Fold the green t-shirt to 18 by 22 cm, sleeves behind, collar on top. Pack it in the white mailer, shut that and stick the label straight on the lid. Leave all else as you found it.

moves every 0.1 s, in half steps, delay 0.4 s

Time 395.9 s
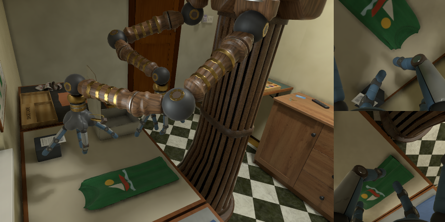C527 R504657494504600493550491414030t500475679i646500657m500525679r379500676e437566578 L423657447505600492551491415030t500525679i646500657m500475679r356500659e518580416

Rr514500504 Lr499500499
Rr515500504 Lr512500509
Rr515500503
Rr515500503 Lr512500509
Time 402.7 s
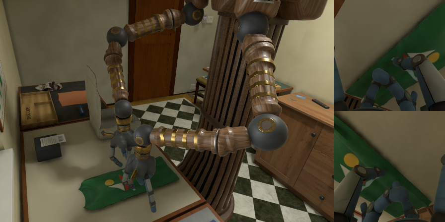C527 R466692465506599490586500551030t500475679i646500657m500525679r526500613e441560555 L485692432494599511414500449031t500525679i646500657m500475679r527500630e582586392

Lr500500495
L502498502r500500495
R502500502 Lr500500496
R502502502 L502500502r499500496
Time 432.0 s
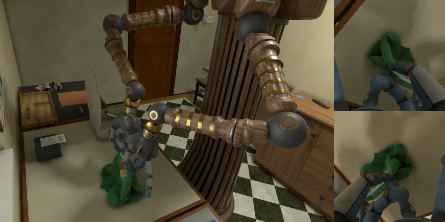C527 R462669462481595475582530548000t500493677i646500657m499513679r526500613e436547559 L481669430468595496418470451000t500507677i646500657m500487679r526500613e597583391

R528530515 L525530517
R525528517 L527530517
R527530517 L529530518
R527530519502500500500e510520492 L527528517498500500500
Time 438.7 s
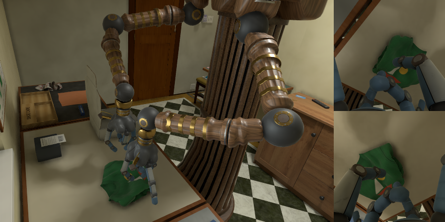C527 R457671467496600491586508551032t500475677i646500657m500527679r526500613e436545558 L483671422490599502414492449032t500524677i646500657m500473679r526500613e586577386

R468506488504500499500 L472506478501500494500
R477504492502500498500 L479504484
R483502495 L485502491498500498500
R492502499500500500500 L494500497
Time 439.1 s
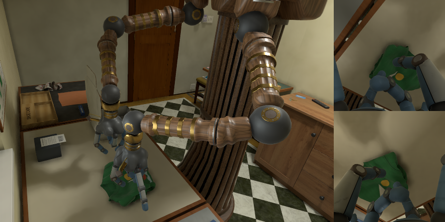C527 R447672463500600496586502551032t500475677i646500657m500527679r526500613e437548555 L475672415495600503414498449032t500524677i646500657m500473679r526500613e576575386

R500500502e505498487
Re504498491 L502498502
hold
hold
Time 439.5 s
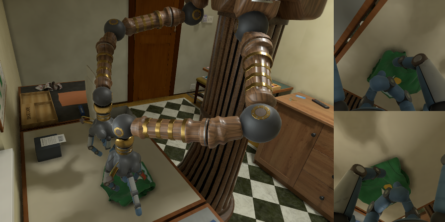C527 R443673461502600497586500551032t500475677i646500657m500527679r526500613e439550554 L472673412498600503414500449032t500524677i646500657m500473679r526500613e571575386

hold
hold
R502498502500504500500 L502498502500496500500
R502498502500508500500 L502498502500492500500
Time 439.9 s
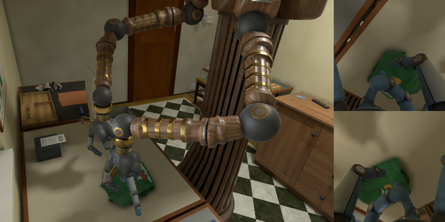C527 R443673461501600497586500551032t500475677i646500657m500527679r526500613e439549553 L472673412498600503414500449032t500524677i646500657m500473679r526500613e572575386

R502498502500510500500 L501498504500488500500
R502498502500514500500 L499498504500486500500
R500500502500520500500 L499500504500482500500
R500500502500522500500 L501500504498478500500
R502502502500524500500 L501502504498476500500
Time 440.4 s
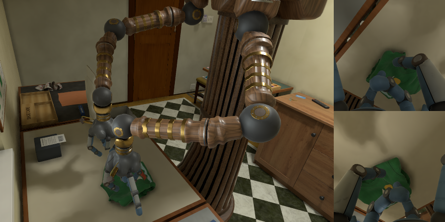C527 R443673461501600497588500547032t500475677i646500657m500527679r526500613e439549553 L472673412498600503416500445032t500524677i646500657m500473679r526500613e572576387

R504502503500528500500 L499502506500474500500
R502504502502528500500e506504489 L499504506500472498500
R502504502502528500500 L499504504498470498500
R502506502500528500500 L499506506498472500500
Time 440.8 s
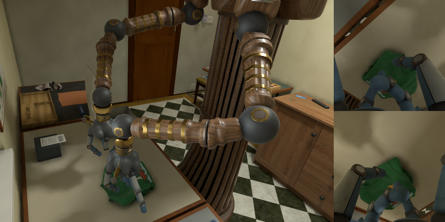C527 R443674461501600497594500533032t500475677i646500657m500527679r526500613e439550553 L472674412498600502426500433032t500524677i646500657m500473679r526500613e572578388

R502508502500528500500 L499506506500472500500
R502506502500528500500 L501506504500472500500
R502506502500528500500e506506489 L501508504498472500500
R502508502502528500500 L499508504498472500500
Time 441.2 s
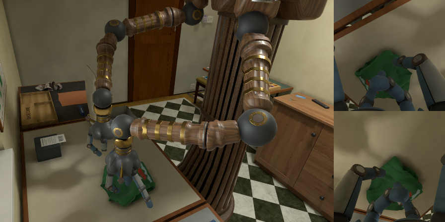C527 R443675461501600498599500512032t500475677i646500657m500527679r526500613e439551552 L471675413498600502442500418032t500524677i646500657m500473679r526500613e572582390

R502508502502528500500 L499510504500472498500
R502510502500528500500 L499510504500472498500
R502510502500528500500 L499510506498472500500
R502510502500528500500 L499510506498472500500
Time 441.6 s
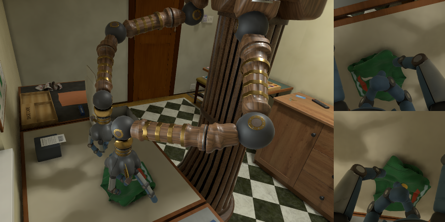C527 R443677461500600499599499490032t500475677i646500657m500527679r526500613e440552551 L471677413498600501461500408032t500524677i646500657m500473679r526500613e573587393

R502510502500528500500 L501510506498472500500
R502510502500528502500 L501510504498474500500
R502510500500528502500e509508485 L501512504500472500500
R502512500500526500500 L499510504500472500500
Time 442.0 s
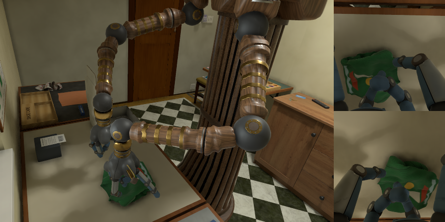C527 R443680461500600499595499468032t500475677i646500657m500527679r526500613e441555551 L471680414499600501482501402032t500524677i646500657m500473679r526500613e573591396

R502512502500526500500 L499510504500472500500
R502514502500528500500 L499514506498472500500
R502514502500528500500 L499516504498472500500
R502516502500528500500 L501518506500472500500
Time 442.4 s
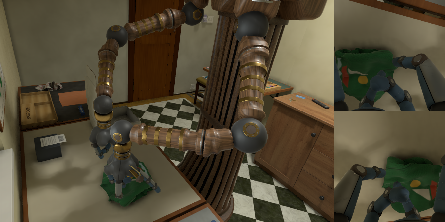C527 R443682460500600500586500448032t500475677i646500657m500527679r526500613e442557550 L470683414499600500504500400032t500524677i646500657m500473679r526500613e573595399

R502518502500528500500 L501518504500472500500
R502520500500526500500e513514484 L499518504500476500500
R502518500500524500500e513512486 L499516504500478500500
R500514500500520502500 L501514504500480500500
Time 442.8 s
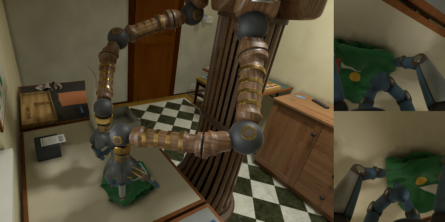C527 R443686460500600500573500431032t500475677i646500657m500527679r526500613e444560549 L470686415500600500526500403032t500524677i646500657m500473679r526500613e573600404

R504512503500516502500 L501512504498484500500
R502508502498512500500 L502508502498488500500
R501504504498508500500 L500504502500492502500
R501502504500504500500 L500502502500496502500
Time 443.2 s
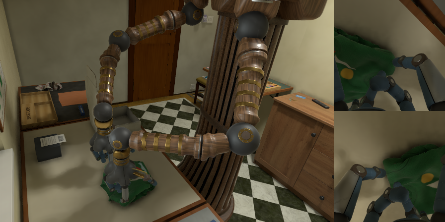C527 R443690460500600500558500418032t500475677i646500657m500527679r526500613e446563548 L470691415500600501543501410032t500524677i646500657m500473679r526500613e573604407

hold
hold
hold
hold
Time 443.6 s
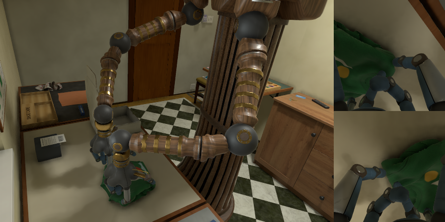C527 R443692460500600500551500414032t500475677i646500657m500527679r526500613e446564548 L470693415500600500551500414032t500524677i646500657m500473679r526500613e573605409

hold
R502496502
hold
hold
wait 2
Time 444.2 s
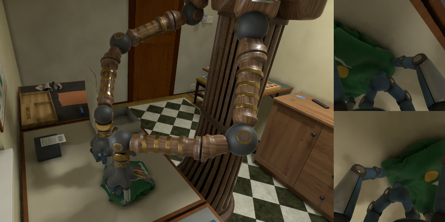C527 R443692460500600500551500414032t500475677i646500657m500527679r526500613e446564548 L470693415499600500551500414032t500524677i646500657m500473679r526500613e573605409

R499502504 L502500502
R499506504 L502504502
R502506502 L502506502
R504504501 L502504502
R502504502 L502502502
R501504504 L502504502
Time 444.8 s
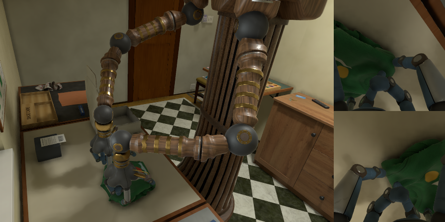C527 R443693460500600500551500414032t500475677i646500657m500527679r526500613e447565548 L470693415499600500551500414032t500524677i646500657m500473679r526500613e573605409

R502504502 L502504502
R500506502 L501504504
R500506502 L502504502
R502504502 L502504502
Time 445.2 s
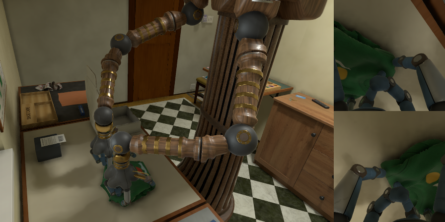C527 R443695460500600500551500414032t500475677i646500657m500527679r526500613e447566547 L470695415499600500551500414032t500524677i646500657m500473679r526500613e573606409

R504504503 L502504502
R502504502 L502504502
R502504502 L500504502
R502504502 L500504502
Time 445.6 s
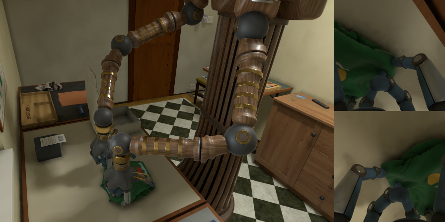C527 R443696460500600500551500414032t500475677i646500657m500527679r526500613e448567547 L470696415499600500551500414032t500524677i646500657m500473679r526500613e573606410

R502504502 L502502502
R500504502 L501502504
R500504502 L501504504
R502506502 L502504502
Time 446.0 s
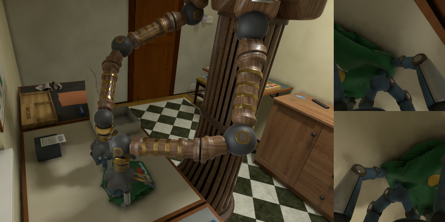C527 R443698460500600500551500414032t500475677i646500657m500527679r526500613e449568547 L470698415500600500551500414032t500524677i646500657m500473679r526500613e573606410

R504506503 L502504500
R504504503 L502504502
R501504504 L502504502
R501504504 L502504502
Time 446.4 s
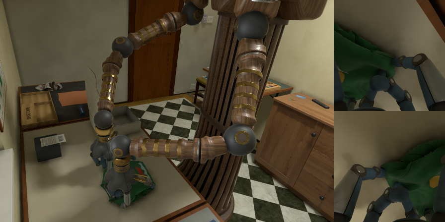C527 R443699460500600500551500414032t500475677i646500657m500527678r526500613e450569546 L470699415499600500551500414032t500524677i646500657m500473679r526500613e573607411

R501504504
hold
hold
Rt500505503m500494500
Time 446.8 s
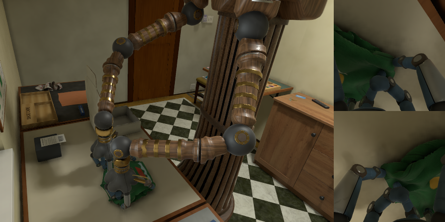C527 R443700460500600500551500414031t500475677i646500657m500526678r526500613e450570546 L470700416499600500551501414031t500524677i646500657m500474678r526500613e572607411

hold
Rt500505503m500494500
Rt500508500m500494500
Rt500511498m500494500
Rt500513496m500494500
Rt500510496m500494500
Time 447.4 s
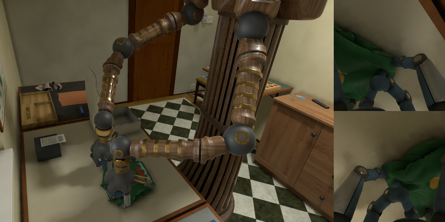C527 R443700460500600500551500414021t500481679i646500657m500522678r526500613e450570546 L470700416499600500551501414030t500524677i646500657m500474678r526500613e572607411

Rm500494499
Rm500494499
Rm500493498
Rt500505497m500492498
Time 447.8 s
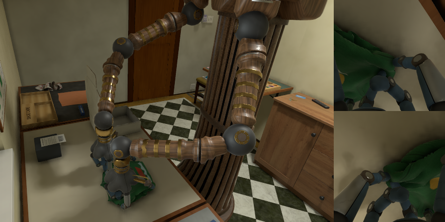C527 R443700460500600500551500414001t500493676i646500657m500515677r526500613e450570546 L470700416499600500551501414030t500524677i646500657m500474678r526500613e572607411

Rm500492497
Rm500491496 Lt500494502m500506500
Rm500491496 Lt500495503
Lt500495503
Lt500491499m500506500
Lt500488497m500506500
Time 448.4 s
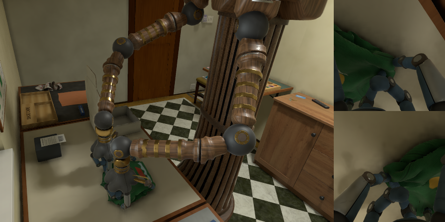C527 R443700460500600499551499414000t500492677i646500657m500512678r526500613e450570546 L470700416499600500551501414030t500524677i646500657m500474678r526500613e572607411

Lt500486495m500506500
Lt500490495m500506499
Lm500506499
Lm500507498
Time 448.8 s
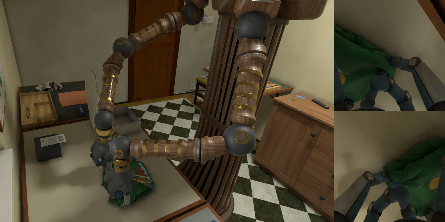C527 R443700460500600499551499414000t500492678i646500657m500512678r526500613e450570546 L470699415499600500551500414015t500514679i646500657m500480679r526500613e572607411

Lt500496498m500508498
L502504498t500496498m500509497
hold
Lm500510496
Lm500510495
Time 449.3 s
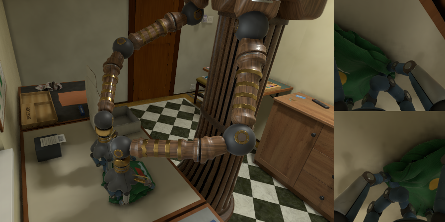C527 R443700460500600499551499414000t500492678i646500657m500512678r526500613e450570546 L469699416499600501551501414002t500506676i646500657m500484679r526500613e572607411

Lm500511495
L502504498
R501498506 L504498499
R503490507 L504488501
R505476507 L506476503498498498500
R507464505 L507464505m500511494
R507454507 L509454506m500512494
R511450508502500500500e485468503 L511448508
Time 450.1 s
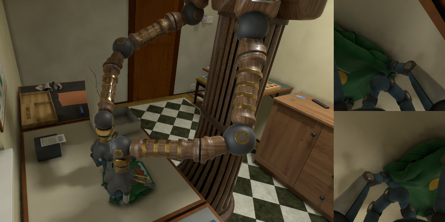C527 R443699460500600500551500414000t500492677i646500657m500512679r526500613e449569547 L470699416499600501551501414002t500506676i646500657m500485680r526500613e573607411

R513448509e485466503 L511448508
R515450509e485470505 L511452508498500498500t500495497
R515452509e486472508 L515452509
R517452509503500496500e489474504 L516452511501500496500
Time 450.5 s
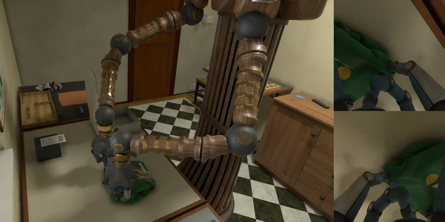C527 R445691461500600500551500414000t500492677i646500657m500512679r526500613e445563549 L471691416500600500551500414002t500507677i646500657m500485680r526500613e575605409

R519452510 L516454511503500496500
R520454512503500496500 L518456514503500496500
R520454514 L521454516503500496500
R523456517503500496500 L523454517
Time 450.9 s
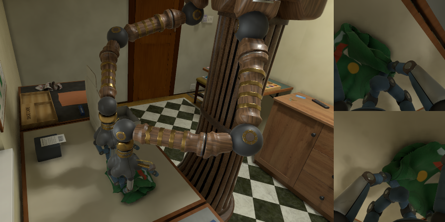C527 R448680462500600501551501414000t500492677i646500657m500512679r526500613e441555552 L474680418501600499551499414002t500507677i646500657m500486680r526500613e577603406

R525456517503500496500e490474508 L523456517501500496500
R527456517501500496500e490474508 L525458519501500496500
R529458518501500496500e492478511 L527458519503500496500e504488491
R529458520503500496500 L529458520503500496500e504474478
